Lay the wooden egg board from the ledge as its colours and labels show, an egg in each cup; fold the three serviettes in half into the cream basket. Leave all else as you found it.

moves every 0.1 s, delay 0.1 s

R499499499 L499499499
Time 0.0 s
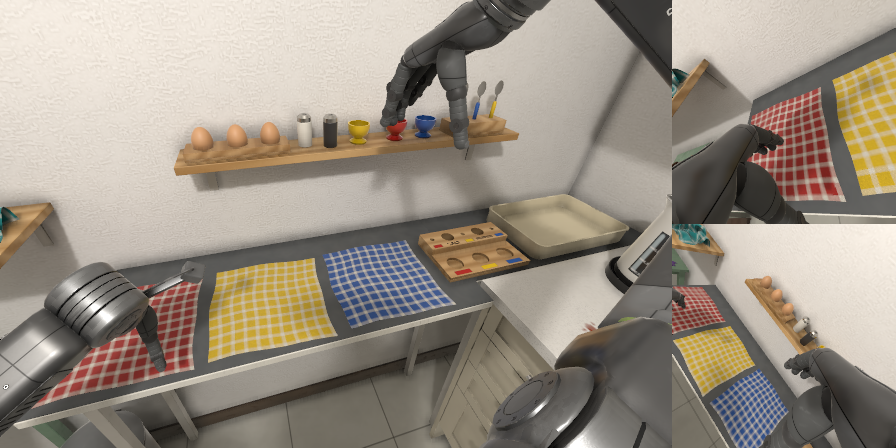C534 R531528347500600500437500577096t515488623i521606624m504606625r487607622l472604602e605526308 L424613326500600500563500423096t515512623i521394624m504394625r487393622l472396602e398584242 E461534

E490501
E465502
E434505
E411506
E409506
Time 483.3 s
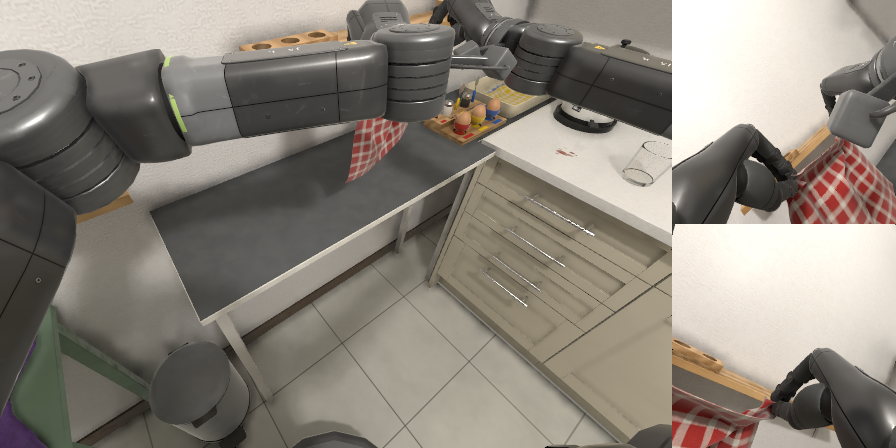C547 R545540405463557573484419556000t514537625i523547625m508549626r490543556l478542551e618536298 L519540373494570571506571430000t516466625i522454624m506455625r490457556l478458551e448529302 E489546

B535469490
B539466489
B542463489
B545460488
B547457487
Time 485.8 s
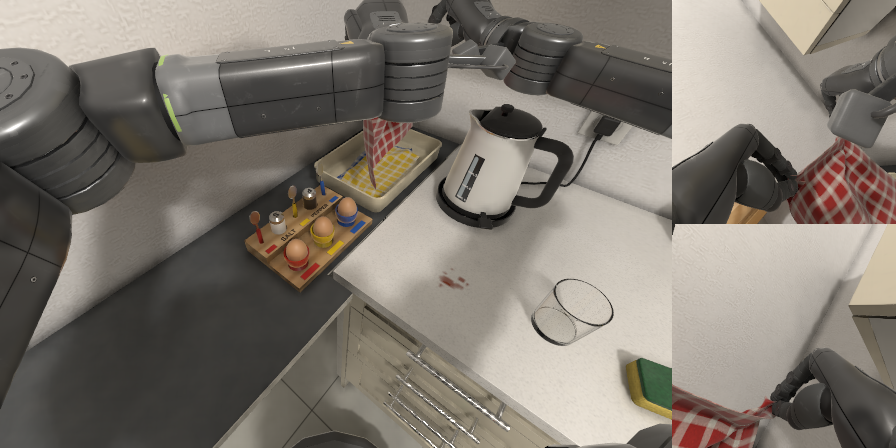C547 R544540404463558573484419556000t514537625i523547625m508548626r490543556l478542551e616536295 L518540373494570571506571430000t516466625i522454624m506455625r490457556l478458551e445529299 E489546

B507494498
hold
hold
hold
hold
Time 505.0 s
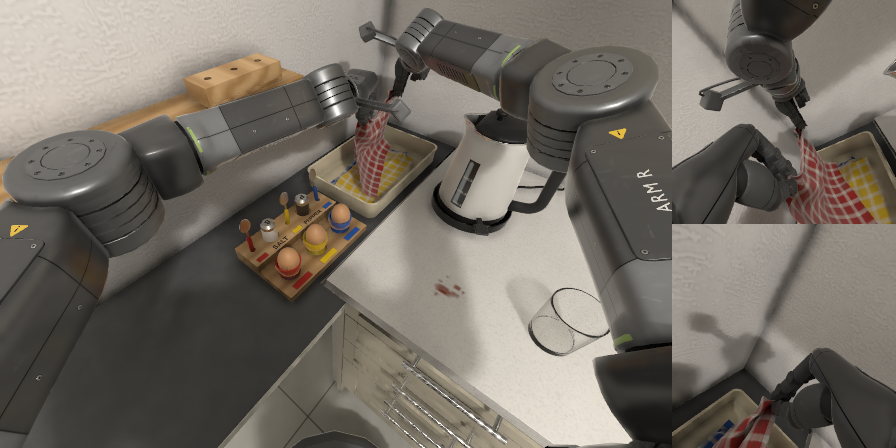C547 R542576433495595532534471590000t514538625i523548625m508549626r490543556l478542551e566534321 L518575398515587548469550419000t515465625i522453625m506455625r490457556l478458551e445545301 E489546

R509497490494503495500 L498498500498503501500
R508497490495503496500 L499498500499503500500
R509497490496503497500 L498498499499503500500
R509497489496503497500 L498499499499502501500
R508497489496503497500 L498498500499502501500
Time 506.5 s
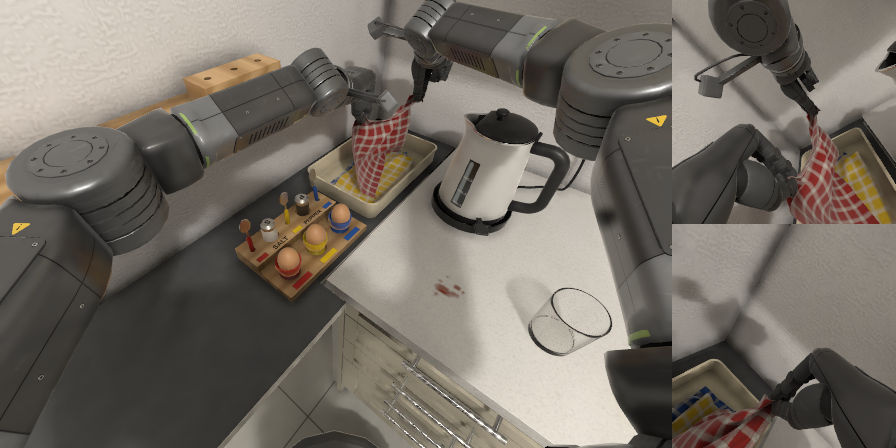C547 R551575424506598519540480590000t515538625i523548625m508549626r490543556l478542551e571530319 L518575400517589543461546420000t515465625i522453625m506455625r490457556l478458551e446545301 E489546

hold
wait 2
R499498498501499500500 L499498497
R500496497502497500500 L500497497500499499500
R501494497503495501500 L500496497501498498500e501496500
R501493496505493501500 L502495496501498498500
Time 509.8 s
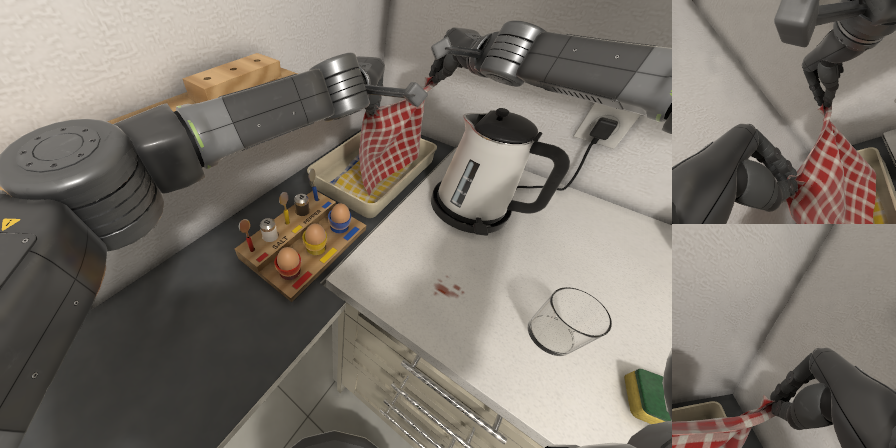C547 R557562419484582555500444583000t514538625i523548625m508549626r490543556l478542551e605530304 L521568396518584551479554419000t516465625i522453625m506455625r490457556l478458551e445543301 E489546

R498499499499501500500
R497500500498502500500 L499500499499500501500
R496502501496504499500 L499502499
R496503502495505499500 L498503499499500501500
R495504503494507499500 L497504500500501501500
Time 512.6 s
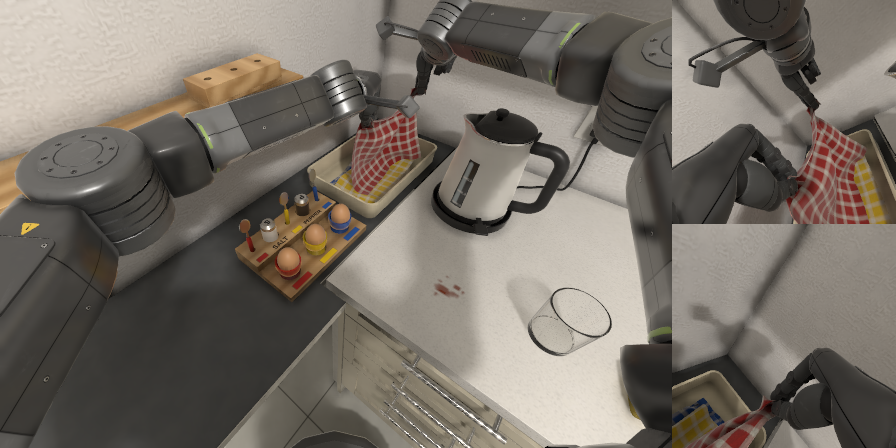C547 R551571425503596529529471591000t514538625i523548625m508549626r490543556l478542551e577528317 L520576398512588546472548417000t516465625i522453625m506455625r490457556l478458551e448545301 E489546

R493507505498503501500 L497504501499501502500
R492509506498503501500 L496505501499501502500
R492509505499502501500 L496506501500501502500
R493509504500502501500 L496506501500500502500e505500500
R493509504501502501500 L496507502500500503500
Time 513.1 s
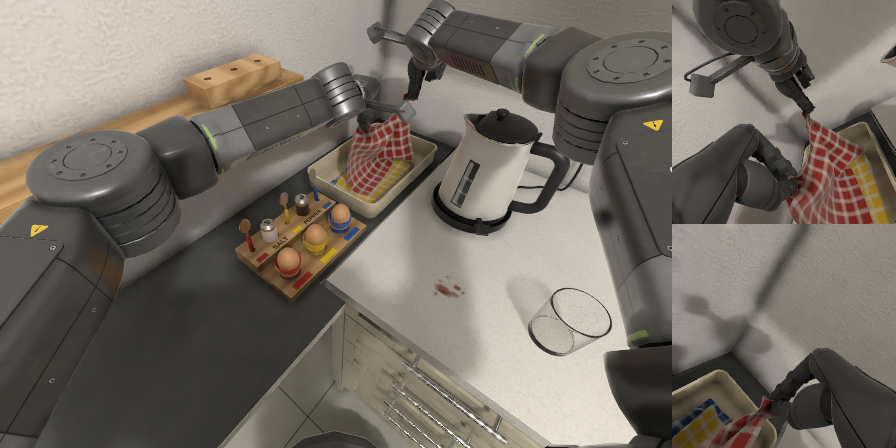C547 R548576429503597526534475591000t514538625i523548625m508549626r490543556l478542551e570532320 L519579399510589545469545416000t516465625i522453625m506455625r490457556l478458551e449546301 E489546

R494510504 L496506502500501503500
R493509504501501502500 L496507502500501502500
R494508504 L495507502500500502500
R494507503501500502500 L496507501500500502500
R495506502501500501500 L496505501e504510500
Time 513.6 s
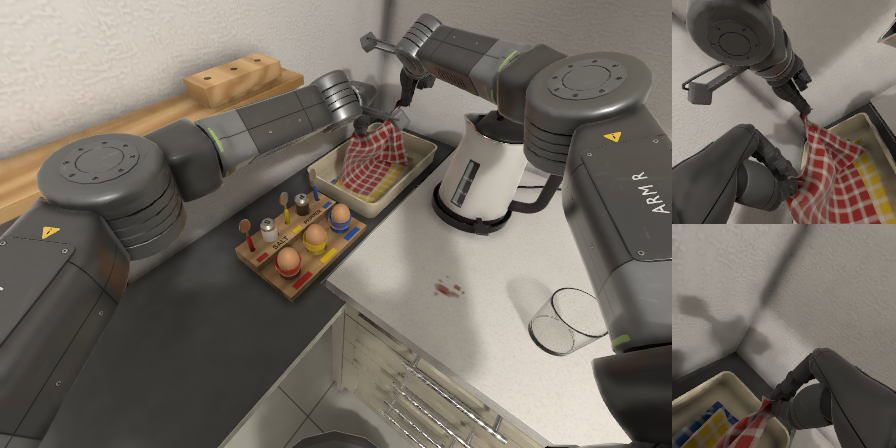C547 R545581432501596527536475590000t514538625i523548625m508549626r490543556l478542551e564537322 L517583401506589544467544416000t516465625i522453625m506455625r490457556l478458551e451547301 E489546

R497504501502500501500 L497504501501501501500e503511500
R497502500 L497503500e503508501
R498502499 L497501499501500501500
R498500499 L498499499
hold
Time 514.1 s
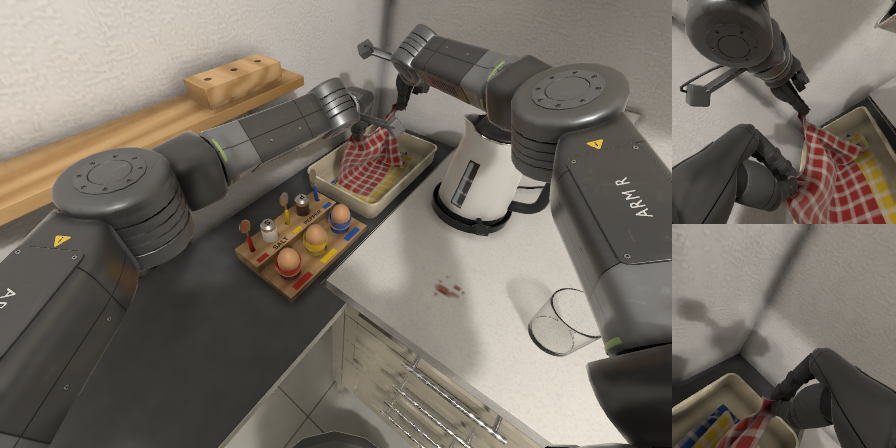C547 R544584433499596528536474589000t514538625i523548625m508549626r490543556l478542551e563539322 L516585402505589545465544417000t516465625i522453625m506455625r490457556l478458551e451550301 E489546

hold
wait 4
R500498497
hold
hold
hold
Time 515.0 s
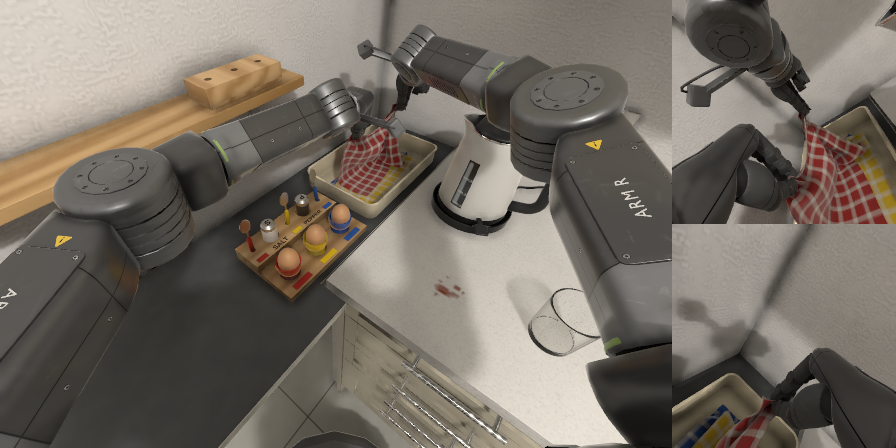C547 R544584433499596528536474589000t514538625i523548625m508549626r490543556l478542551e563539322 L516585402504589545465544417000t516465625i522453625m506455625r490457556l478458551e451550301 E489546

R498498498501500501500
R497497499 L498499499
R496495501502499502500 L498499499500500501500
R495494502503498503500 L498498499
R494493502504498503500 L498498500
R494493503504499504500 L498498501501501501500
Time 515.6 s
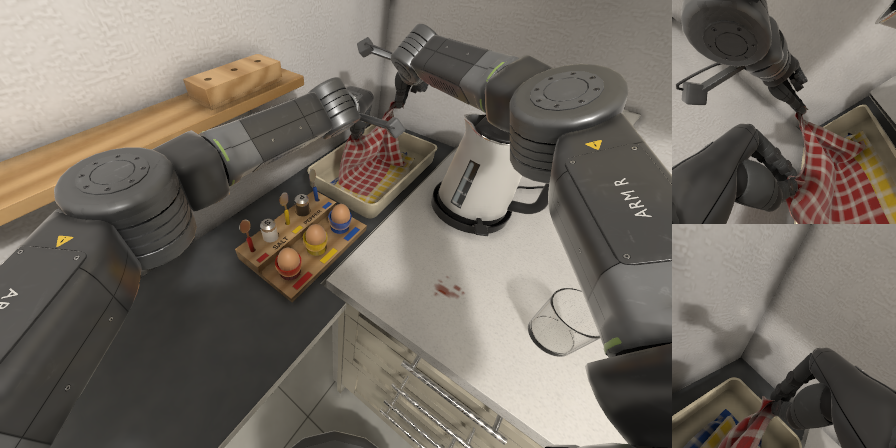C547 R543583434496595531536473589000t514538625i523548625m508549626r490543556l478542551e563539322 L515585402504589545465543417000t516465625i522453625m506455625r490457556l478458551e452550301 E489546

R493492504505498505500 L498498501
R493493504505498505500 L497498501502500501500
R493493504505498505500 L497498501502500501500
R493494504506498505500 L498498501502500501500
R493494504506498505500 L497498501502500501500
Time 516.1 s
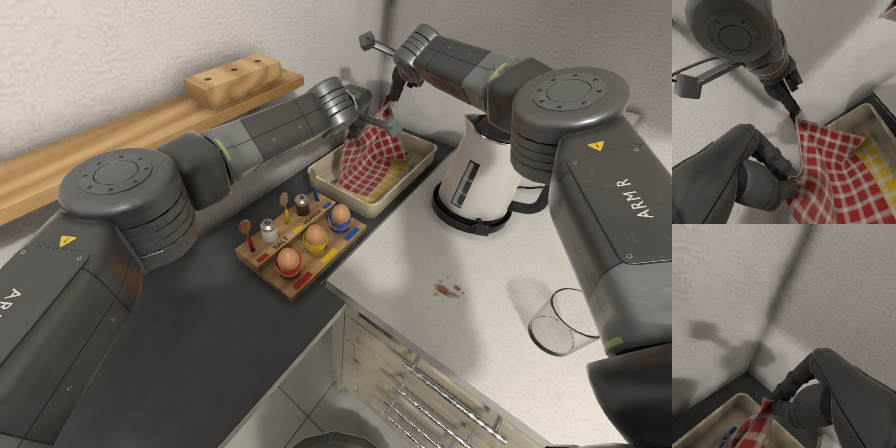C547 R539580438487591539536468588000t514538625i523548625m508549626r490543556l478542551e564540322 L514585404502588547464545418000t516465625i522453625m506455625r490457556l478458551e453550301 E489546

R493494503506498505500 L497498501503500501500
R493494503506498505500e499500500 L497498502503500501500
R494495503506498505500 L498498501503500500500
R495496502505498504500 L498499501503500500500
R496497501504499503500 L498499500
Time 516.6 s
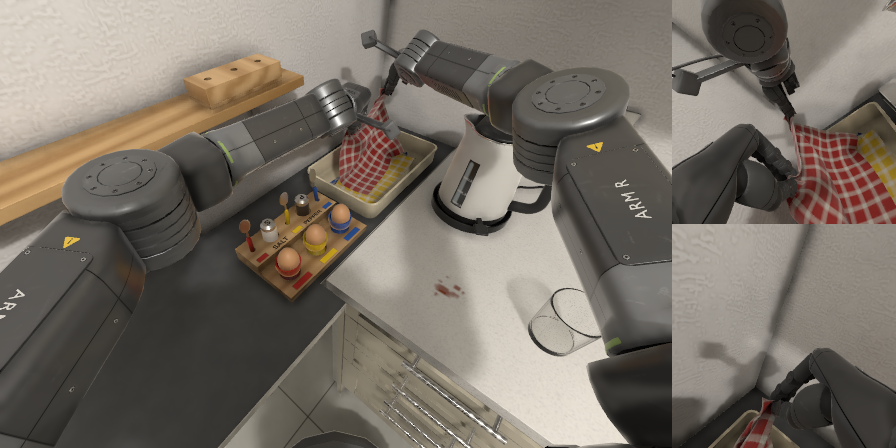C547 R536577441478585547535462586000t514538625i523548625m508549626r490543556l478542551e565540322 L514584406501586551463548420000t516465625i522453625m506455625r490457556l478458551e453551301 E489546

R497497500503499503500 L498499500502500501500
R498498500
R499498499501500501500 L499499498501500500500
hold
L498498498
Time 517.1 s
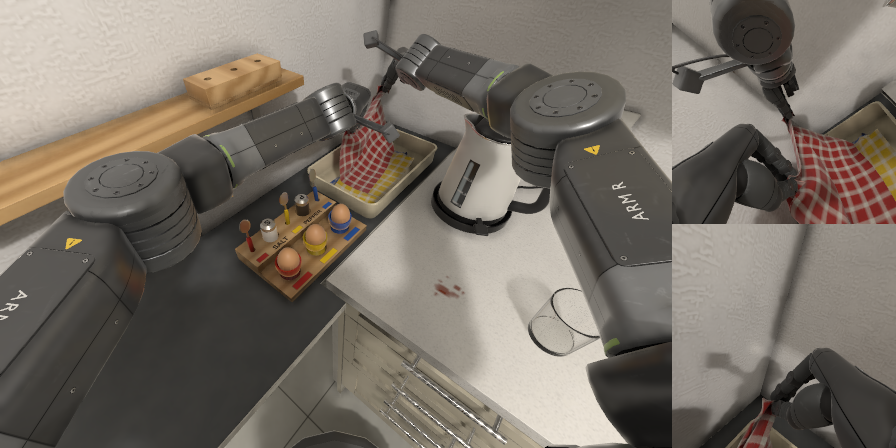C547 R535577442474583550536460585000t514538625i523548625m508549626r490543556l478542551e564541322 L513585407501585553463550422000t516465625i522453625m506455625r490457556l478458551e453551301 E489546

hold
hold
hold
hold
hold
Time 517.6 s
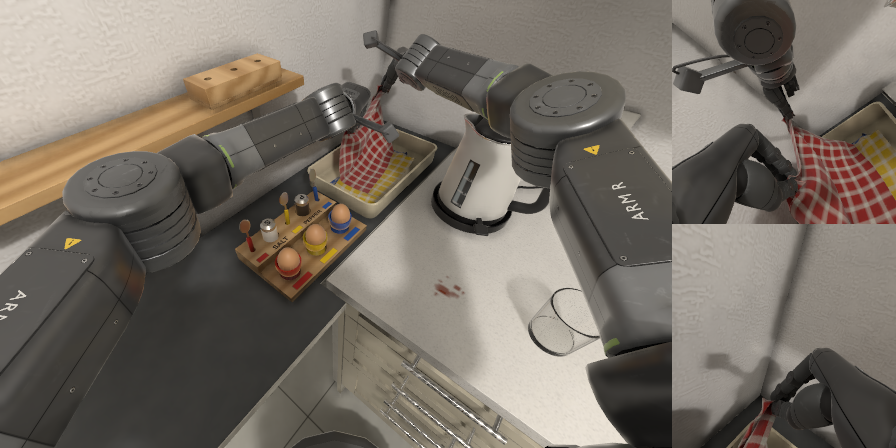C547 R535577442474583550536460585000t514538625i523548625m508549626r490543556l478542551e564541322 L513584407501585553463550422000t516465625i522453625m506455625r490457556l478458551e453551301 E489546

hold
L499499498
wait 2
R500497496 L499498497
R501496495500500498500 L500497497
R503494494499499497500 L500495496499499499500
R504492492499499496500 L500493495
R505490490498499495500 L501492494498499498500
R506489489498499494500 L501491494498500497500
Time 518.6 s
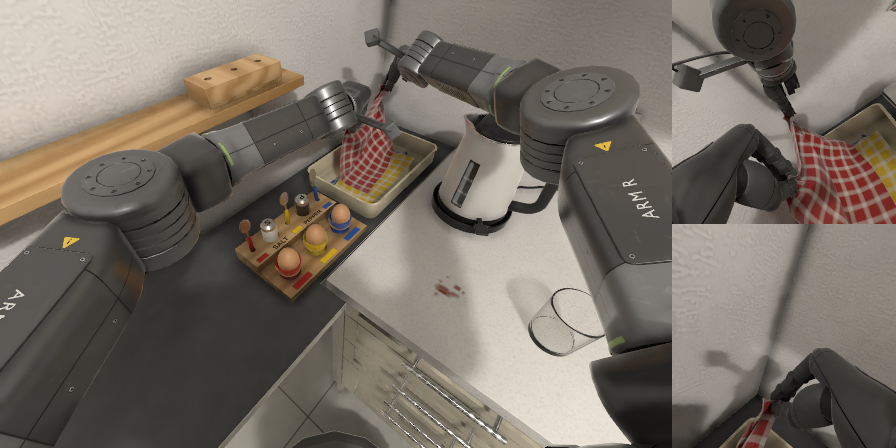C547 R537575440477585548533460585000t514538625i523548625m508549626r490543556l478542551e568538321 L514583406501585552464549421000t516465625i522453625m506455625r490457556l478458551e452550301 E489546

R508488489498498494500 L502490494499499497500
R508489488499498494500 L501490494499499498500
R509489488500498494500 L502490493499499498500
R509490487500497495500 L502491493499499497500
R509490488500497496500 L502491493499499497500
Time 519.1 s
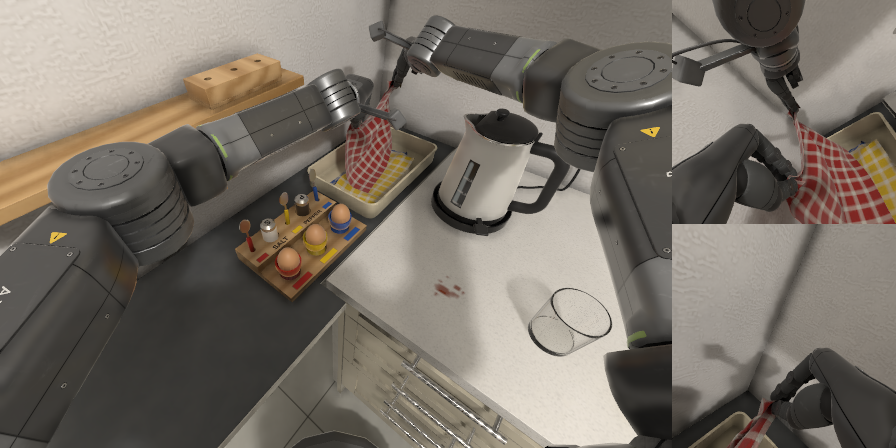C547 R541570435485587546527458587000t514538625i523548625m508549626r490543556l478542551e576532319 L515579404504586550467549419000t516465625i522453625m506455625r490457556l478458551e451548301 E489546

R509490488500496496500 L503491493499500497500
R509491488501496497500 L503490493499500497500
R510491487501496497500 L502491494499499497500
R509492487502496497500e517492491 L503490493500499497500
R509492487502495497500 L503490493500499497500
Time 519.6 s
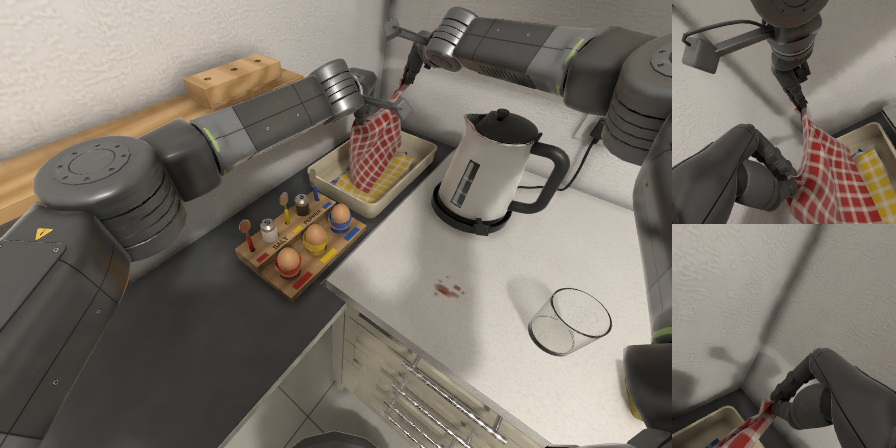C547 R547566430487588546518456588000t514538625i523548625m508549626r490543556l478542551e585528315 L517575401508587548471549418000t516465625i522453625m506455625r490457556l478458551e449547301 E489546

R510492487503495498500 L503490493500499496500
R511492487503495498500 L502491494500499496500
R511494487504495498500 L503492493501500496500
R510494487504495498500 L504491493501500497500e498496499
R510494487505495499500 L503492493501499497500e500495500
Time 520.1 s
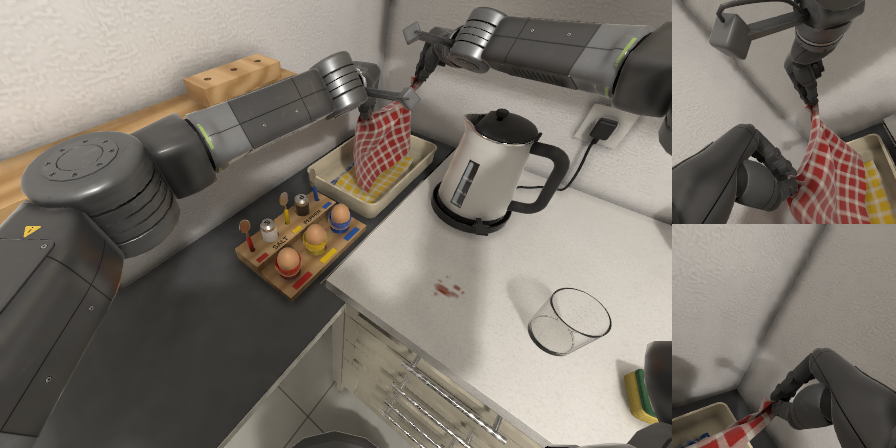C547 R552563425487585550509451586000t514538625i523548625m508549626r490543556l478542551e595527309 L519571399513586549475551418000t516465625i522453625m506455625r490457556l478458551e447546301 E489546

R509494488504495499500 L503492494501499497500
R508496490504495499500 L502494495501499497500
R505496491503496499500 L502495495501500498500
R504497493503497500500 L501496496501500498500
R503497495502498500500 L500496497
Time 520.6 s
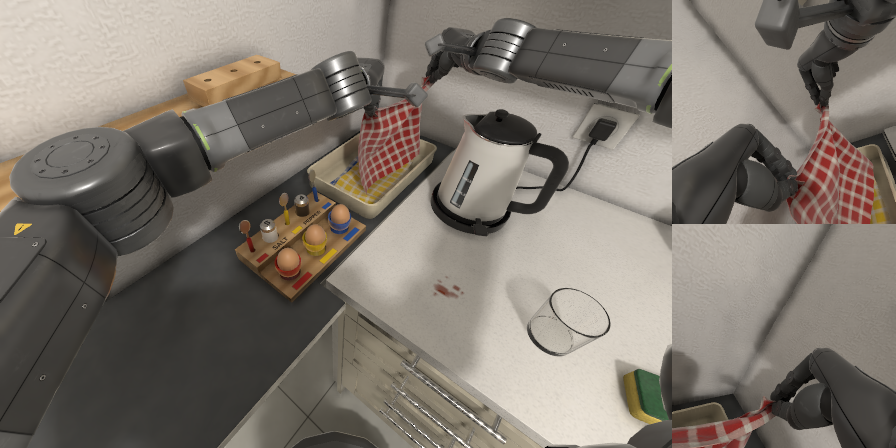C547 R556562420484582555501445583000t514538625i523548625m508549626r490543556l478542551e603528305 L521568397516585551478553418000t516465625i522453625m506455625r490457556l478458551e446545301 E489546

R501498496
R500498497
hold
hold
hold
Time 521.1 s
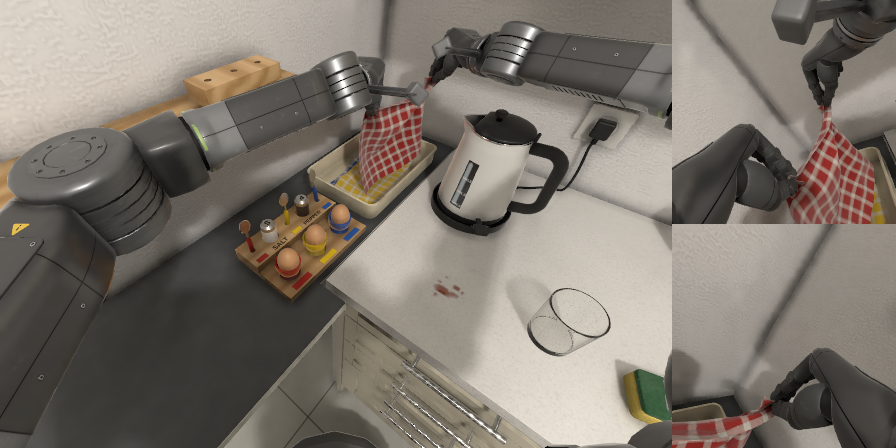C547 R557562419483582555500444583000t514538625i523548625m508549626r490543556l478542551e604529304 L522568397517584551479554418000t516465625i522453625m506455625r490457556l478458551e446545301 E489546

hold
R499498499
hold
R498499499
R498499499
hold
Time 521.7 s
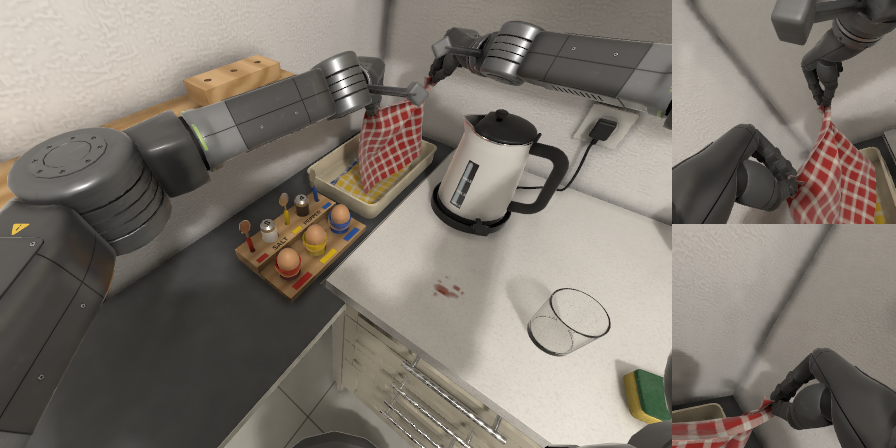C547 R557562420483582555500444583000t514538625i523548625m508549626r490543556l478542551e604529304 L522568397517584551479554418000t516465625i522453625m506455625r490457556l478458551e446545301 E489546

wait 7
R499499499 L499500498
R499500499499501499500 L499501498
R498501499497503498500 L499503499499501501500
R497502500496505498500 L498505500
R496502501495506498500 L498506500499502502500
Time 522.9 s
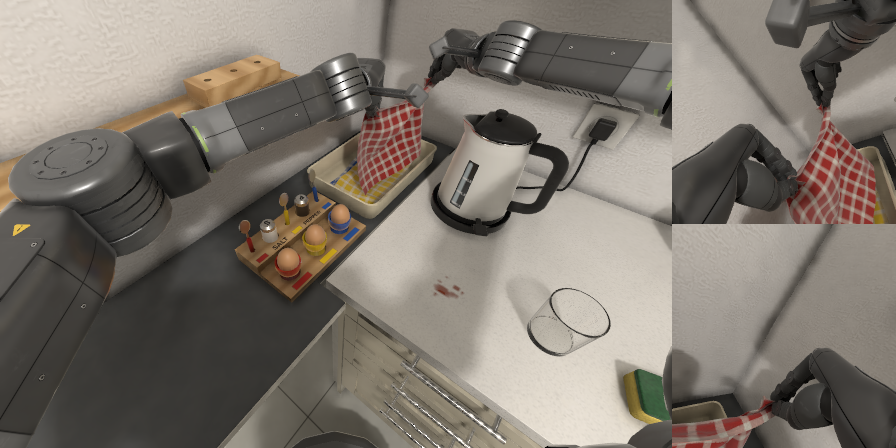C547 R557562420486583554502446584000t514538625i523548625m508549626r490543556l478542551e602528305 L522569397517585550478553418000t516465625i522453625m506455625r490457556l478458551e446546301 E489546

R496504501494506498500e488500508 L498508500499502502500
R496503501494506497500e488501508 L498507500498502502500
R497504501494505497500e487499508 L498507499498501502500
R497501500496505498500 L499504499499501502500
R497502499497504498500 L499504499
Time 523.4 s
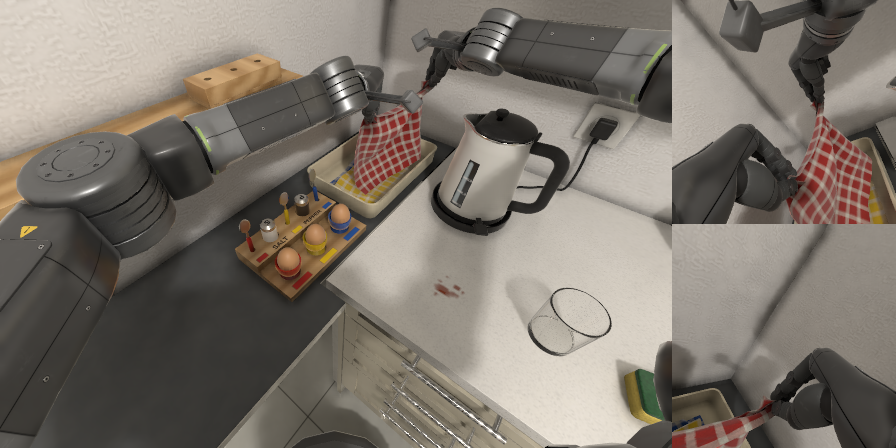C547 R556565421494589546508455589000t514538625i523548625m508549626r490543556l478542551e596526309 L521573397515587547474550417000t516465625i522453625m506455625r490457556l478458551e447547301 E489546

R498501499498503499500 L499502499500501501500
R499501500498502499500 L499501498
R499500499
hold
hold
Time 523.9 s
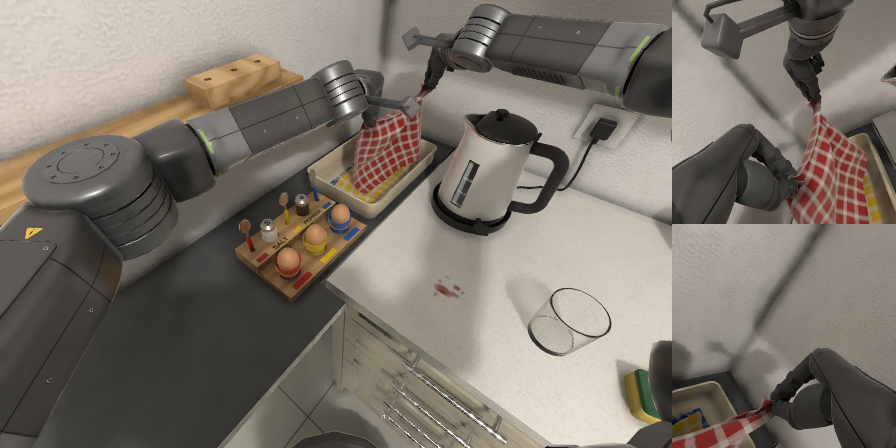C547 R556566421498590543511457590000t514538625i523548625m508549626r490543556l478542551e594526310 L521575397514587547472549418000t516465625i522453625m506455625r490457556l478458551e447547301 E489546

hold
hold
hold
hold
hold
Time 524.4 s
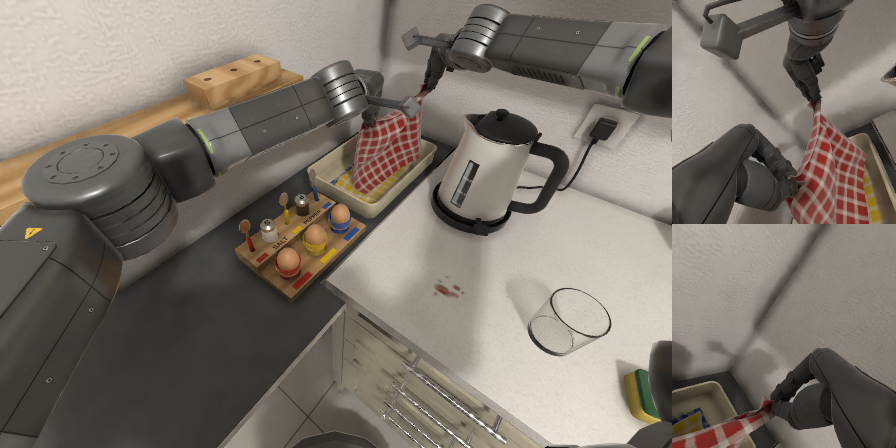C547 R556566421498590543511457590000t514538625i523548625m508549626r490543556l478542551e594526310 L521574397514587547472549418000t516465625i522453625m506455625r490457556l478458551e447547301 E489546

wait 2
R498499500499501500500 L498499499
R497499501 L498500499499500501500
R495499503499502500500 L498501500
R494500504498503500500 L499500500500501501500
R493501505497505500500 L498501500500501501500
R492501506497505500500 L497502500
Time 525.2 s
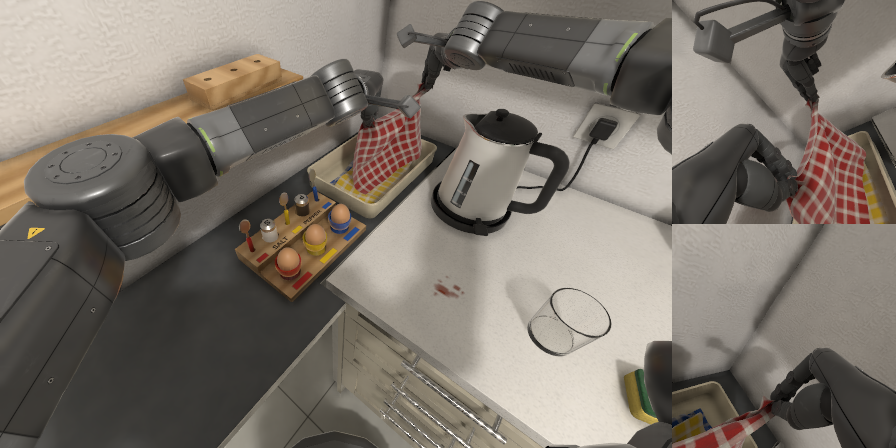C547 R554567423499591541515460590000t514538625i523548625m508549626r490543556l478542551e589526312 L521575398514588546471548417000t516465625i522453625m506455625r490457556l478458551e448547301 E489546

R491500507497506500500 L497502500500500501500
R491501508497506500500 L497501501500501501500
R492501506497505500500 L498501501500501502500
R493500505497504500500 L498501500
R494500504498503499500 L498501499
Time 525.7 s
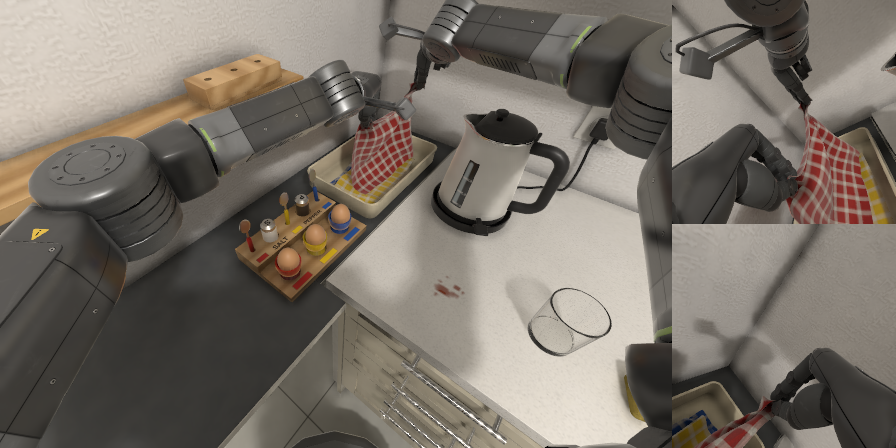C547 R551568427502594535523465591000t514538625i523548625m508549626r490543556l478542551e579527317 L520577399512588546469547417000t516465625i522453625m506455625r490457556l478458551e449547301 E489546

R495500503498503500500
R496499502 L498500499500500501500
R497499501499502500500 L498500499
hold
hold
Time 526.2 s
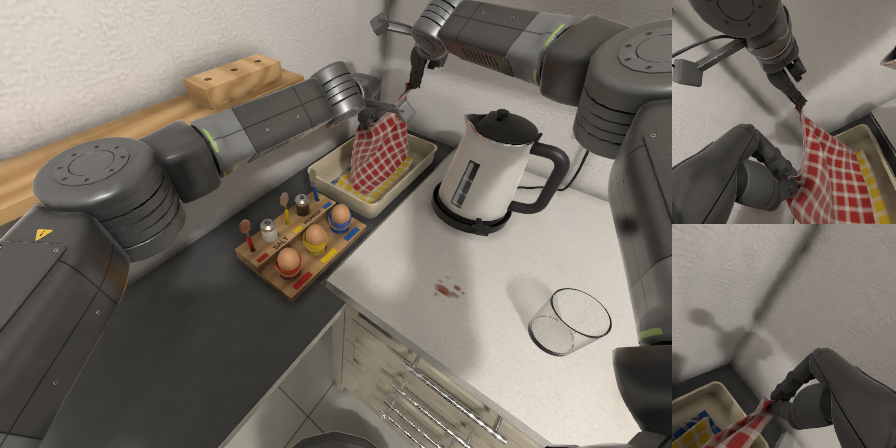C547 R549569429504595532527468591000t514538625i523548625m508549626r490543556l478542551e574529318 L519578399511588546468547417000t516465625i522453625m506455625r490457556l478458551e449548301 E489546

R499498498
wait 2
R500499497
R501499497500501499500 L500499498499501499500
R502500496499501499500
R503501495498502499500 L500499498
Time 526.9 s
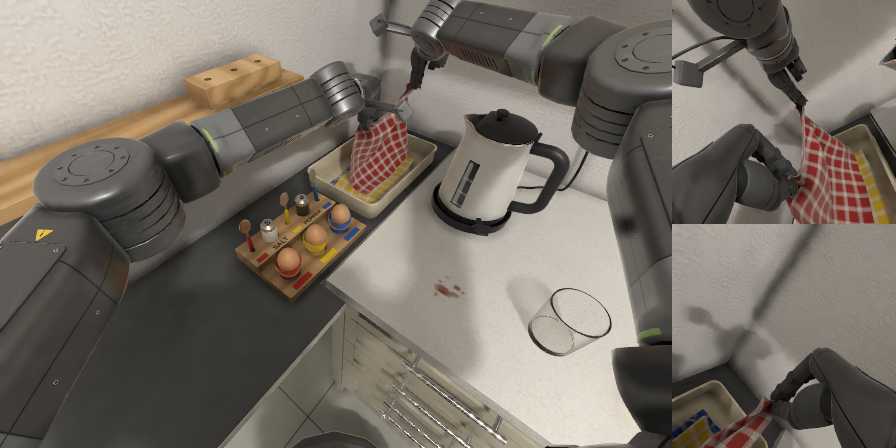C547 R550569428505595532528468591000t514538625i523548625m508549626r490543556l478542551e575528318 L520578399512589545468546417000t516465625i522453625m506455625r490457556l478458551e449548301 E489546

R505501493498502500500 L500500497
R506501492497502500500 L501500497
R506502492497502499500 L501500497499501499500
R505502493498503499500
R504501495498502499500 L500499498
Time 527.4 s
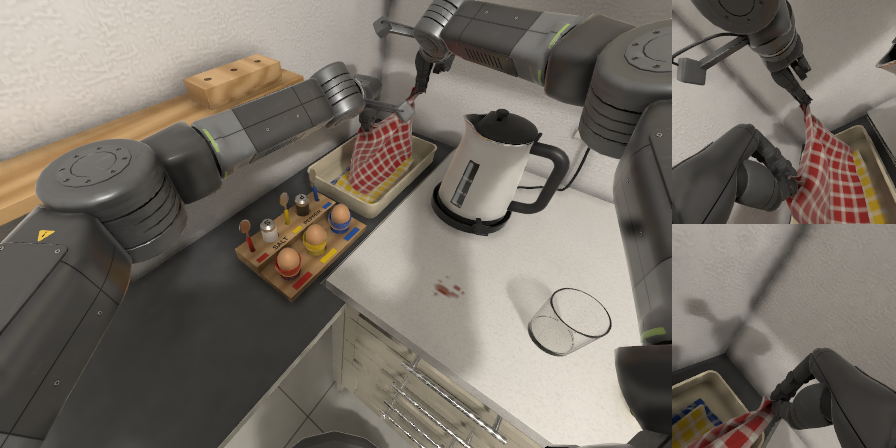C547 R553571426507596528531472591000t514538625i523548625m508549626r490543556l478542551e576528318 L520578399513589544467545417000t516465625i522453625m506455625r490457556l478458551e449548301 E489546

R503500496 L499499498
R502500496499501500500
R501500496499501500500 L499499498
L500499498500501500500
hold
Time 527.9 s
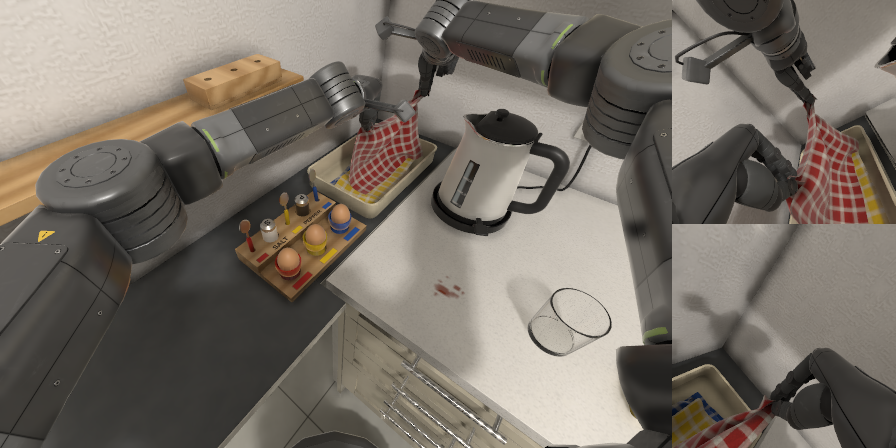C547 R554571424507596525532474591000t514538625i523548625m508549626r490543556l478542551e577528318 L521578399513589544467545417000t516465625i522453625m506455625r490457556l478458551e450548301 E489546

L499499498
hold
hold
hold
hold
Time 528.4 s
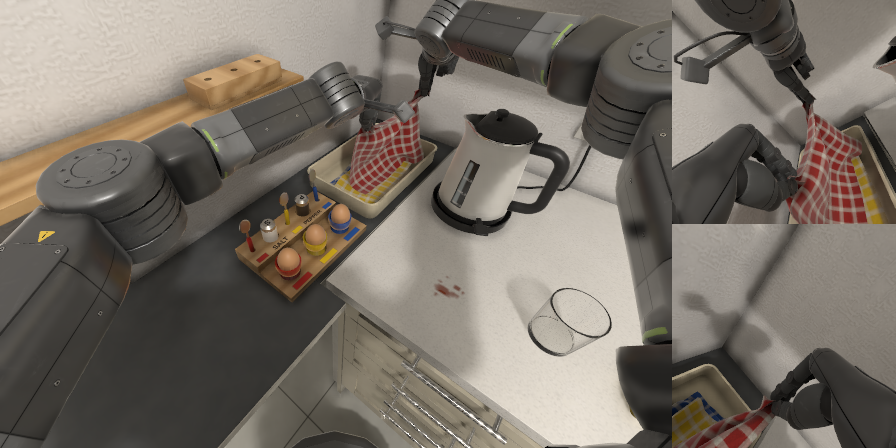C547 R554571424507597525532474591000t514538625i523548625m508549626r490543556l478542551e577528317 L521578399513589543467545417000t516465625i522453625m506455625r490457556l478458551e449548301 E489546

hold
hold
hold
R499499499
R498499500 L499499499
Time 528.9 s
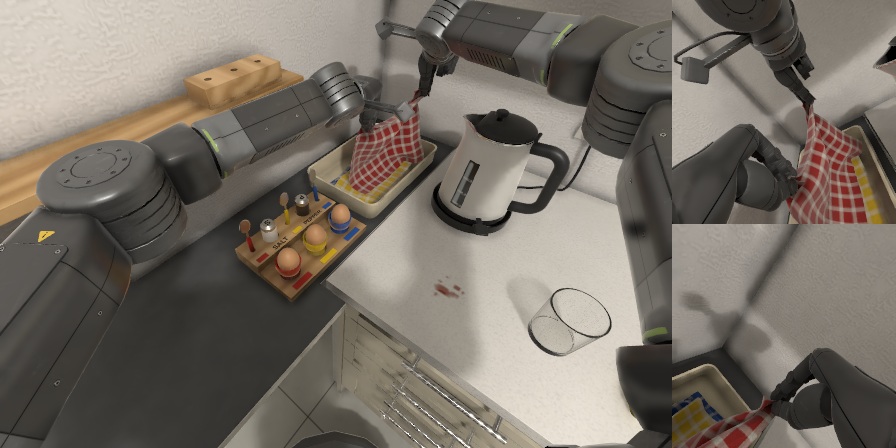C547 R554571425507597525532474591000t514538625i523548625m508549626r490543556l478542551e577528318 L521578399513589543467545417000t516465625i522453625m506455625r490457556l478458551e449548301 E489546

R497500501500501501500 L499500499501499500500
R496501502 L499500500
R496502503501501501500 L499501500
R495502504 L498501500501500501500
R495502505501500501500 L499501500502499501500
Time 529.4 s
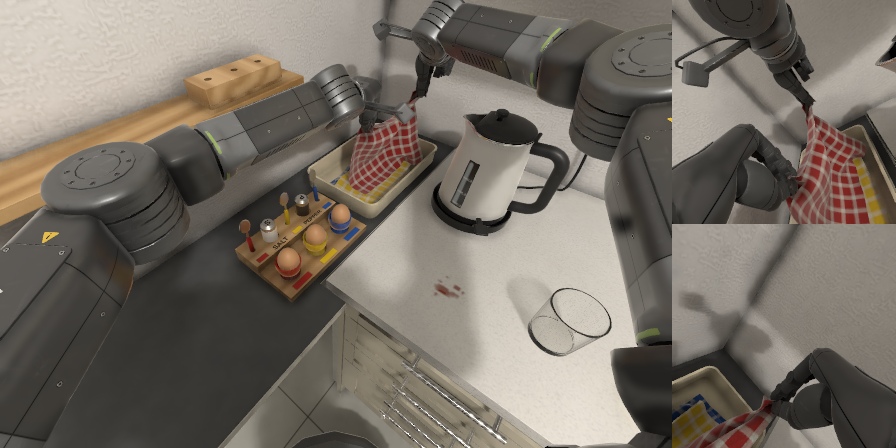C547 R553573427506596526534474590000t514538625i523548625m508549626r490543556l478542551e574530319 L520579400512589545467546417000t516465625i522453625m506455625r490457556l478458551e450549301 E489546

R494502505 L499500500
R496502504500501501500 L499501500
R496501503 L498501500501500500500
R496501502501501501500 L498500500502500501500
R497501502 L498499500
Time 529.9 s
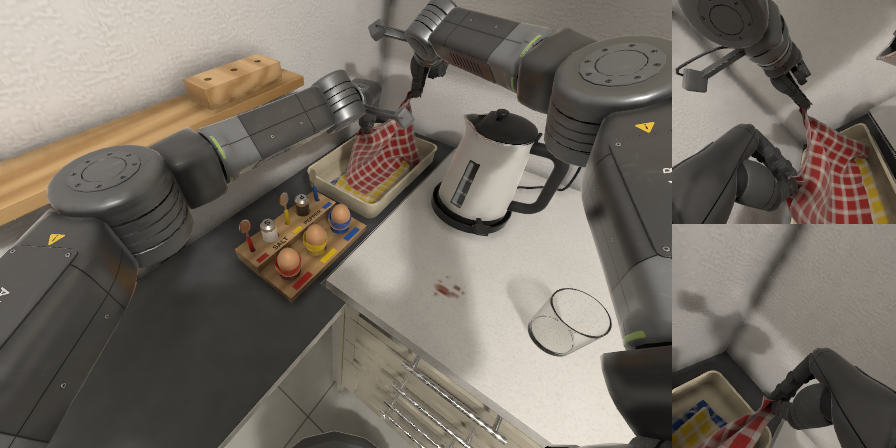C547 R551574429505597526535474590000t514538625i523548625m508549626r490543556l478542551e570532320 L520580401511588546468547418000t516465625i522453625m506455625r490457556l478458551e451550301 E489546

R498500501 L499499499
R498499500 L499500499500499500500
L499499498
hold
hold
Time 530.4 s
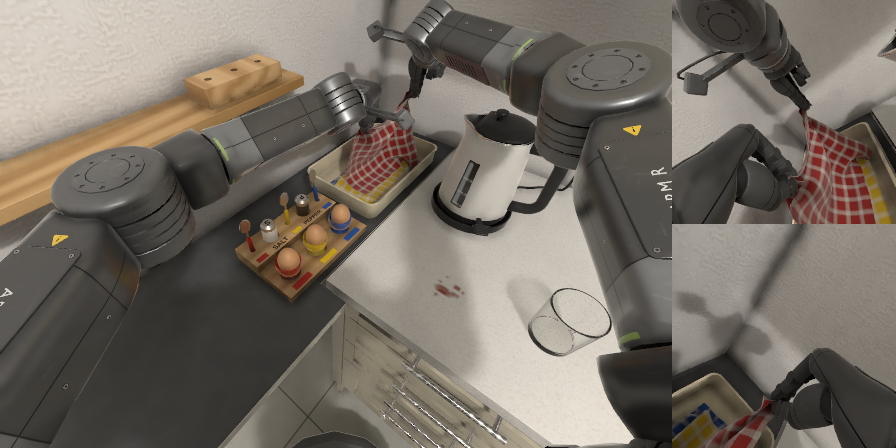C547 R550575430505596526535474590000t514538625i523548625m508549626r490543556l478542551e568533321 L520581401510588547468548418000t516465625i522453625m506455625r490457556l478458551e451550301 E489546

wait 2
R498497499500500501500 L499498499
R498496500501500501500 L499497500501500500500
R497495502502499502500 L499495501
R497494503502499502500 L498494501502500500500
R496493504502499503500 L499494502502501500500
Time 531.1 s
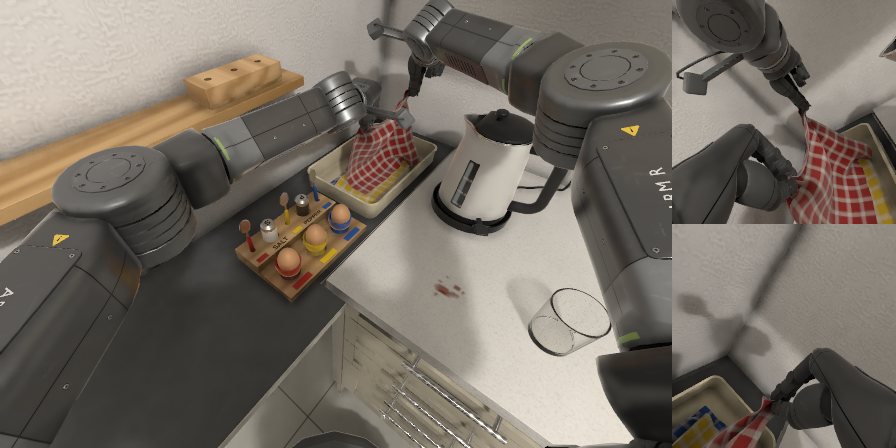C547 R549574432502596528535473590000t514538625i523548625m508549626r490543556l478542551e567534321 L520580402510587548468549419000t516465625i522453625m506455625r490457556l478458551e452550301 E489546

R495494505503499503500 L499494502502501500500
R494495505504498504500 L498495503502501501500
R494497505505498504500 L498497502502500501500
R494498505505498504500 L498499502502500501500
R494500505505499504500 L498499502502501500500
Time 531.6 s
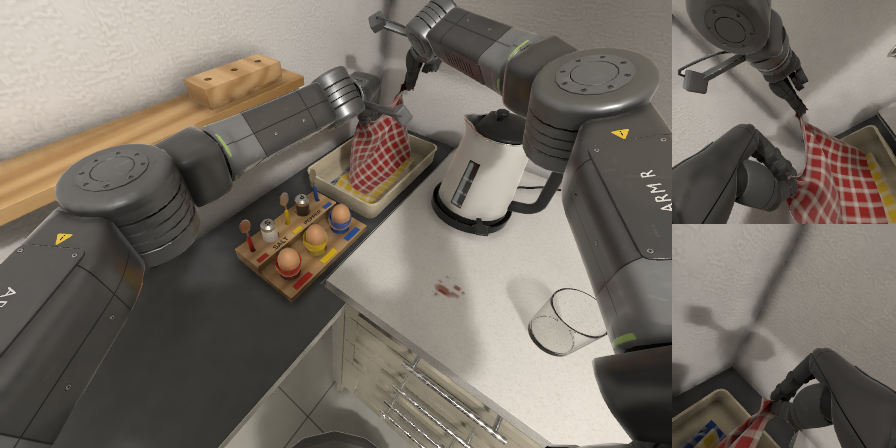C547 R547572435496594533535470589000t514538625i523548625m508549626r490543556l478542551e566536321 L520578404510586551467551421000t516465625i522453625m506455625r490457556l478458551e453549301 E489546

R493501504505499504500 L496499502503501500500
R493502503505499503500 L496499501
R494502502504498503500 L497499500502500500500
R496501502504499503500 L498499500
R498501501e498501501 L498499499501500501500
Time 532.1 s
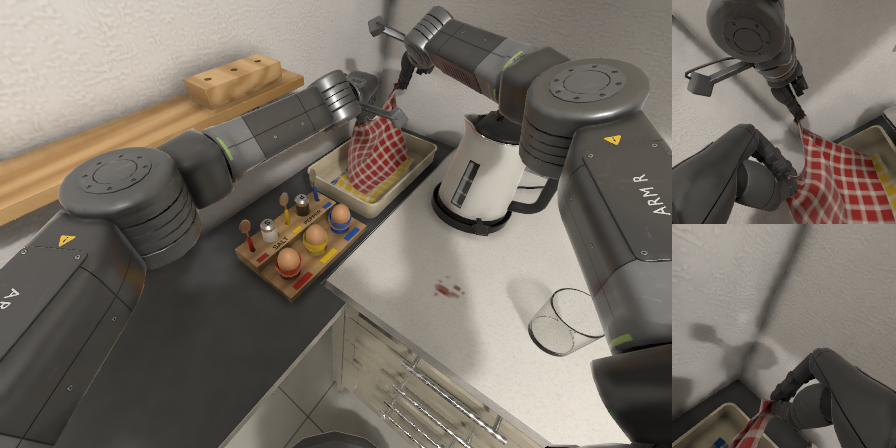C547 R544573438489591540534466587000t514538625i523548625m508549626r490543556l478542551e566538322 L519578406510584554466554423000t516465625i522453625m506455625r490457556l478458551e453550301 E489546

R497501500502500501500 L498499499
L498499499501500500500
L498503498
hold
hold
